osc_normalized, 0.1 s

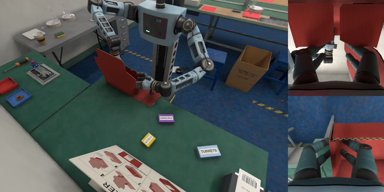R 453 -111 835, 15 0 -99, 3 100 0, 18, tips 19 -14 128, 19 19 130, -19 18 130, -19 -14 128. L 488 98 890, -2 -98 -18, 100 -2 1, 51, tips 18 35 131, 19 -32 131, -19 -35 131, -19 35 131. Base. Camera 968 497 1489, -51 -36 -78, -56 83 -1

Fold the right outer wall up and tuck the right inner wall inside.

[0.000, 0.000, 0.000, 0.000, 0.000, 0.000, 0.96, 0.000, 0.008, 0.000, 0.000, -0.007, -0.006, 0.000, -0.006, -0.006, 0.000, 0.007, -0.006, 0.000, 0.000, 0.000, 0.000, 0.000, 0.000, 0.02, 0.000, 0.000, 0.000, 0.000, 0.000, 0.000, 0.000, 0.000, 0.000, 0.000, 0.000, 0.000, 0.000, 0.000, 0.000]
